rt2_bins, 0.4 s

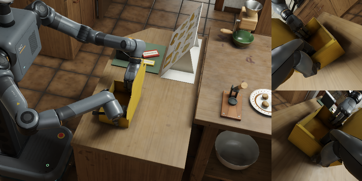R 595 -125 828, 5 -1 -100, 1 100 -1, 4, tips 17 33 124, 24 54 124, 6 54 124, -13 53 120. L 602 101 847, 7 -3 -100, 5 100 -3, 3, tips 18 -41 119, 25 -60 122, 6 -61 123, -14 -62 121. Base. Camera 861 -1195 2179, -12 69 -72, 98 21 4

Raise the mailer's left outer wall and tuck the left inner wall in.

0 128 128 128 128 128 128 228 128 117 131 128 137 131 128 132 128 128 132 129 128 128 133 128 128 128 255 128 128 128 128 128 128 128 128 128 128 128 128 128 128 128
